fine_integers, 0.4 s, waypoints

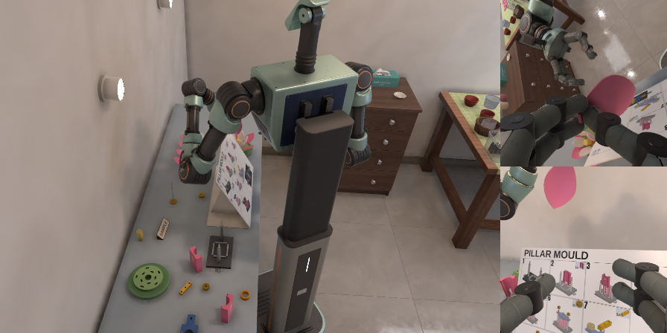R 344 -37 1114, 7 99 -10, 99 -7 -9, 50, tips 0 -34 145, 12 33 146, -12 33 146. L 349 112 1244, 1 -73 -68, -42 62 -67, 0, tips 0 7 145, 12 -5 146, -12 -6 147. Base. Camera -999 718 2192, 69 -35 -64, -42 -91 5
34372,-3669,111375,-13761,-11745,-11412,5041,0,-3409,14538,1151,3342,14636,-1152,3343,14636,34918,11175,124351,5911,-26776,11702,0,0,723,14485,1152,-457,14574,-1151,-638,14678,0,0,0

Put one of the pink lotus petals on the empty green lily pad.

34348,-3743,111362,-13778,-11762,-11405,5135,0,-3437,14542,1152,3400,14642,-1151,3400,14642,35145,4834,119633,711,-25853,16214,0,0,94,14198,1152,-12,14386,-1152,6,14435,0,7,0
